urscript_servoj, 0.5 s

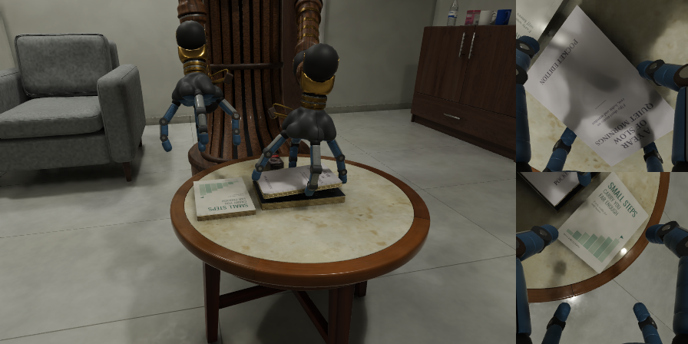R joints -19 14 23 117 -3 -106 83, 681 -254 538, 41 1 -91, 0 -100 -1, 160, tips 0 -90 179, 90 0 179, 0 89 179, -90 0 179. L joints -19 44 3 59 5 -101 15, 798 -18 462, -1 -13 -99, -100 4 0, 127, tips 0 76 179, 116 0 177, -1 -71 178, -116 0 177. Torso joints 14. Camera 1562 -292 813, -90 19 -38, 21 98 -1
servoj([-0.3267, 0.2432, 0.4079, 2.0445, -0.0486, -1.8458, 1.4545]) # right
rq_move(47) # right
set_thumb([0.000, -0.090, 0.179]) # right
set_index([0.090, 0.000, 0.179]) # right
set_middle([0.000, 0.089, 0.179]) # right
set_ring([-0.090, 0.000, 0.179]) # right
servoj([-0.3308, 0.7617, 0.0577, 1.0301, 0.0842, -1.7565, 0.2631]) # left
rq_move(89) # left
set_thumb([0.000, 0.076, 0.179]) # left
set_index([0.116, 0.000, 0.177]) # left
set_middle([-0.001, -0.071, 0.178]) # left
set_ring([-0.116, 0.000, 0.177]) # left
set_torso([0.014])

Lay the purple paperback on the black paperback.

rq_move(46) # right
servoj([-0.3302, 0.7518, 0.0579, 1.0119, 0.0848, -1.7232, 0.2592]) # left
rq_move(108) # left
set_thumb([0.000, 0.068, 0.178]) # left
set_index([0.115, 0.000, 0.177]) # left
set_middle([-0.001, -0.059, 0.177]) # left
set_ring([-0.115, 0.000, 0.177]) # left
